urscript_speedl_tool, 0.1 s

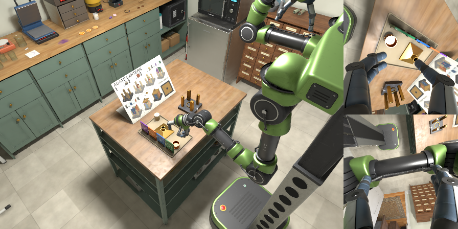R 513 473 949, 0 100 0, -66 0 76, 126, tips 0 -75 146, 12 74 147, -12 74 147. L -1 1015 793, -27 94 23, -90 -33 30, 59, tips 0 39 146, 12 -38 147, -12 -38 147. Base. Camera 2025, -2 74 67, 100 3 0

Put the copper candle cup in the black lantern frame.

speedl(in_tool([0.006, -0.002, -0.001, 0.00, 0.00, 0.00]), a=5) # right
rq_move(0) # right
set_thumb([0.000, 0.000, 0.000]) # right
set_index([0.000, 0.000, 0.000]) # right
set_middle([0.000, 0.000, 0.000]) # right
speedl(in_tool([0.025, -0.028, 0.108, 0.53, 0.13, -0.02]), a=5) # left
rq_move(134) # left
set_thumb([0.000, 0.000, 0.000]) # left
set_index([0.000, 0.000, 0.000]) # left
set_middle([0.000, 0.000, 0.000]) # left
set_base([0.000, 0.000, 0.00])
